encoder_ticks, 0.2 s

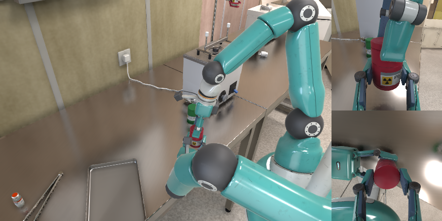R joints -7 8 127 -32 43 31, 402 -215 131, 15 0 -99, -4 -100 -1, 49. L joints -19 68 101 92 69 16, 401 -221 79, -22 -98 0, -98 22 1, 46. Torso joints 538. Camera 420 463 710, 11 -80 -60, -99 -14 0
1969,2136,3495,1688,2533,2397,49,1829,2827,3193,3094,2838,2234,46,538

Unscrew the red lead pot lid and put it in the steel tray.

1965,2134,3496,1679,2535,2405,40,1830,2825,3196,3093,2839,2231,36,538
